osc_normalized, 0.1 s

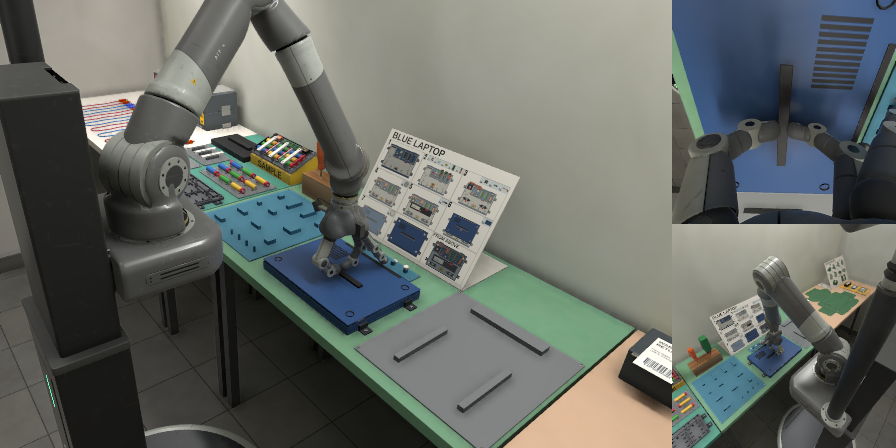R 476 -42 32, 0 0 -100, 100 3 0, 6, tips 0 -16 159, 30 127 155, 0 13 161, -30 115 165. Base. Camera -224 -868 737, 56 68 -47, 79 -61 5

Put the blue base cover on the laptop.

[0.001, -0.001, -0.004, 0.000, 0.000, 0.000, 1.00, 0.000, -0.013, 0.009, 0.000, 0.009, -0.008, 0.000, 0.026, 0.020, 0.000, 0.016, -0.018, 0.000, 0.000, 0.000]
